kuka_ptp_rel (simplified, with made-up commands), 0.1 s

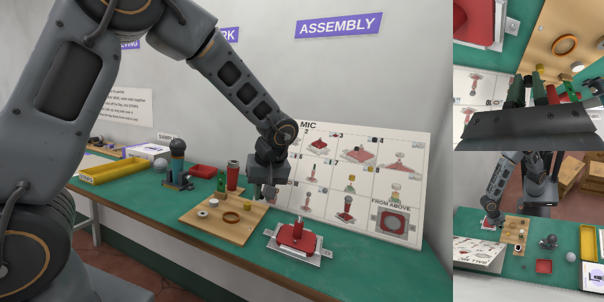R joints 38 17 109 21 47 -74, 445 -236 86, 29 11 -95, -39 92 -1, 17. Torso joints 377. Base. Camera -63 -305 319, 92 31 -25, 34 -94 7

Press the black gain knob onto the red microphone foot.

PTP_REL {A1 1.57, A2 -0.89, A3 0.59, A4 -0.69, A5 -0.52, A6 2.80}
GRIP(0.4)
